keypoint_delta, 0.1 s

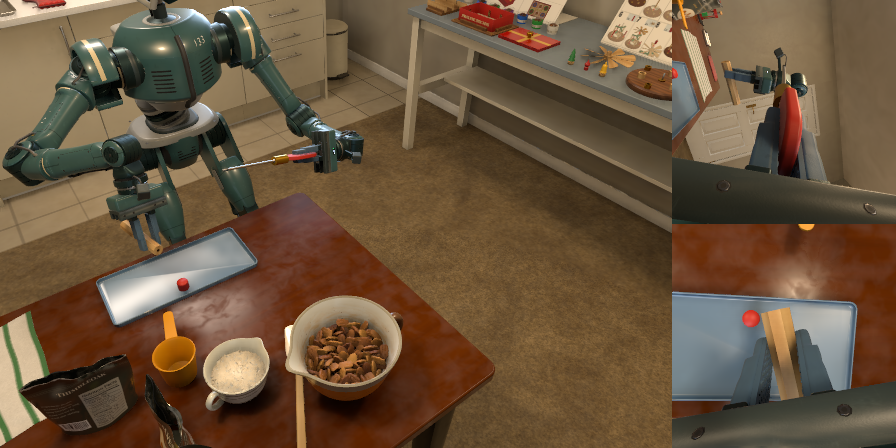R -422 769 850, 14 93 -34, -65 -17 -74, 22. L -104 720 1118, -68 -28 -67, -5 -90 43, 10. Base. Camera 922, -1 65 76, 100 1 0

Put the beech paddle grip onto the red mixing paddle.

R521466514490498490532502516 L500500500500508496499490504 B500500500
